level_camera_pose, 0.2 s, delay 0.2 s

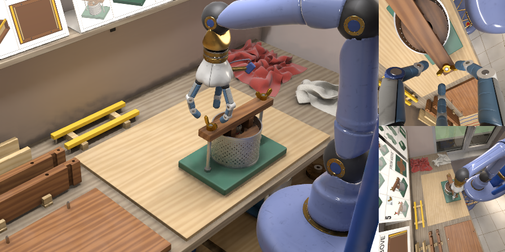R 86 803 1252, 1 100 -1, -30 -1 -95, 60, tips 0 -38 146, 33 19 147, -33 19 147. Base. Camera 1020, 2 56 83, 100 -3 0
R521701563501600499470499405060t500500500i500500500m500500500 B500500500

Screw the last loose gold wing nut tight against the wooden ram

R522705563501600499469499405038t500511500i491494500m508495500
